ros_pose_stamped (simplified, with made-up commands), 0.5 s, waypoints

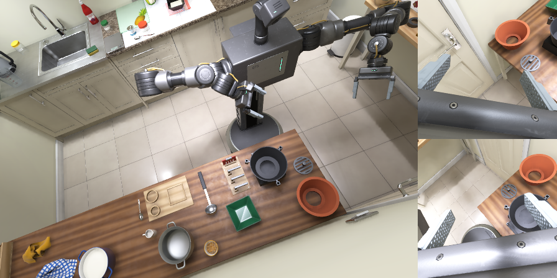R 360 -134 526, 34 67 -66, 86 -51 -7, 110. L 481 326 457, 72 -39 -57, -67 -61 -43, 110. Base. Camera 837 -384 1348, -45 -2 -89, 31 93 -18
right_pose: {position: {x: 0.3595, y: -0.1336, z: 0.5255}, orientation: {x: -0.799, y: -0.439, z: -0.341, w: 0.229}}
right_gripper: {position: 0.1100}
left_pose: {position: {x: 0.4810, y: 0.3256, z: 0.4571}, orientation: {x: -0.769, y: 0.439, z: -0.464, w: 0.011}}
left_gripper: {position: 0.1100}
base: {forward: 0.0000, left: 0.0000, turn_left: 0.000}

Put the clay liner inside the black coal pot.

right_pose: {position: {x: 0.3589, y: -0.1355, z: 0.5255}, orientation: {x: -0.799, y: -0.439, z: -0.341, w: 0.230}}
left_pose: {position: {x: 0.4822, y: 0.3231, z: 0.4571}, orientation: {x: -0.769, y: 0.440, z: -0.464, w: 0.011}}
base: {forward: -0.0005, left: 0.0000, turn_left: 0.033}
